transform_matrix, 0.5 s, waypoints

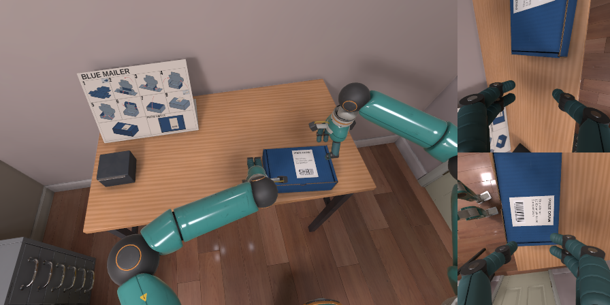R 560 -283 179, 1 1 -100, 96 -29 1, 52, tips 0 -35 145, 12 34 147, -12 34 147. L 560 -26 156, 55 -18 -82, -78 24 -58, 59, tips 0 39 145, 12 -37 147, -12 -38 146. Base. Camera 246 139 880, 50 -14 -85, -34 -94 -5
right matrix: 0.293 0.956 0.009 0.560 0.956 -0.294 0.009 -0.283 0.012 0.006 -1.000 0.179; gripper: 0.052; thumb: 0.000 -0.035 0.145; index: 0.012 0.034 0.147; middle: -0.012 0.034 0.147
left matrix: -0.300 -0.780 0.549 0.560 -0.954 0.241 -0.179 -0.026 0.007 -0.577 -0.816 0.156; gripper: 0.059; thumb: 0.000 0.039 0.145; index: 0.012 -0.037 0.147; middle: -0.012 -0.038 0.146
base: 0.000 0.000 0.000

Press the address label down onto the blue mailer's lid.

right matrix: 0.293 0.956 0.005 0.540 0.956 -0.293 0.009 -0.318 0.010 0.002 -1.000 0.205; thumb: 0.000 -0.035 0.146; index: 0.012 0.035 0.147
left matrix: -0.300 -0.780 0.549 0.560 -0.954 0.241 -0.178 -0.026 0.007 -0.577 -0.817 0.155; index: 0.012 -0.038 0.147
